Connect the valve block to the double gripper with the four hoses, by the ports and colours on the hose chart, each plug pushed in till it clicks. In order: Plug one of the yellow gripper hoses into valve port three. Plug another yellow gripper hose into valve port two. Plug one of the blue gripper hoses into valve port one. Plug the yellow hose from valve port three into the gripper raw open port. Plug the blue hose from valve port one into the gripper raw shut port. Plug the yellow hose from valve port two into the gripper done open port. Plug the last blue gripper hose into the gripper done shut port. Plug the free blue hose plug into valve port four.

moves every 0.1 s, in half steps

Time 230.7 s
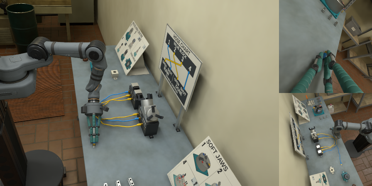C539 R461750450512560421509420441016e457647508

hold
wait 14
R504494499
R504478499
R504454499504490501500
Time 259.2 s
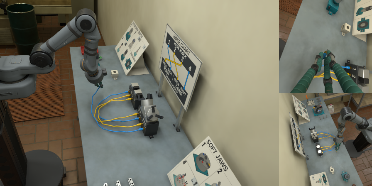C539 R457730545513586549524449583016e446608507

R556498456481546505500
R558498454489548502500
R560500455498548500500
R559504457507546495500
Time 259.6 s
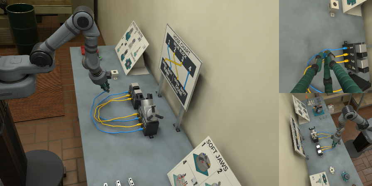C539 R470730535527589538553454571016e444605507

R559504457512544488500
R557506458515542482500
R555508462518540478500
R556510464519538473500
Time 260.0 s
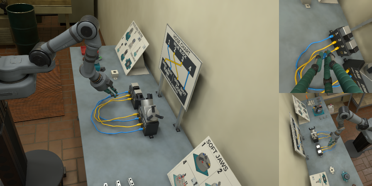C539 R482731526550579536565438545016e450613500

R558514465517538470500
R557518471513536472500
R556524478510532475500
R548528489507526481500
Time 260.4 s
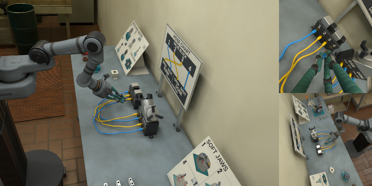C539 R495736520572564527560423522016e458630497

R539528498504518486500
R526522502501512492500
R515514504501506496500
R506506503
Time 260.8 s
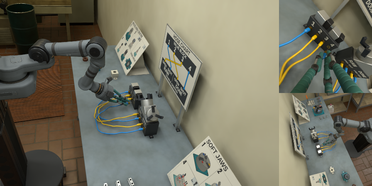C539 R500740521577560522558420517016e459639502

hold
hold
hold
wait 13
R508500503
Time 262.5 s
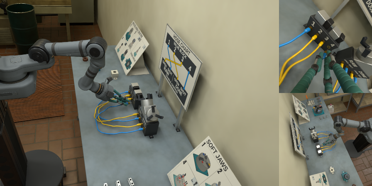C539 R500740521577560522558420517016e459639502

R513502508
R513502508
R511500506500500502500
R512500504
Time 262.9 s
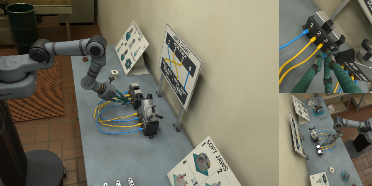C539 R503740522576561522558420517016e459638504

R512500504
R514500504
R515498504500500498500
R519498507
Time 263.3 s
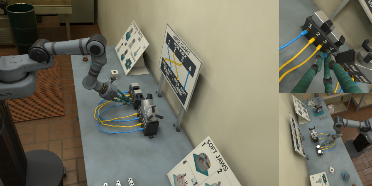C539 R505741523576561522558421517016e459638505

R525498508501500496500
R525498508
R531496509501498494500
R537496510501498492500
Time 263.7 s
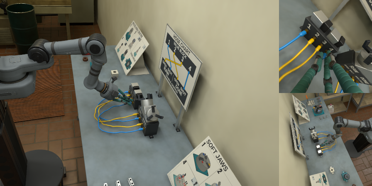C539 R506741523576562522559421517016e459637506

R539496512
R531498509
R529494509
R531496509
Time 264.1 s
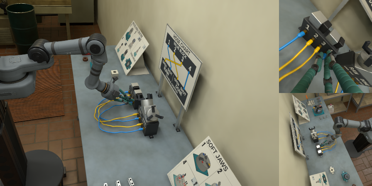C539 R507741523576561522559421516016e459637507

R529498509
R521498507
R510498504501498496500
R500498500500498498500
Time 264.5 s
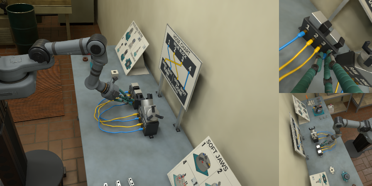C539 R507741523576561523559421517016e459637506

R492498499
R492498499500500500500
R492498499
hold
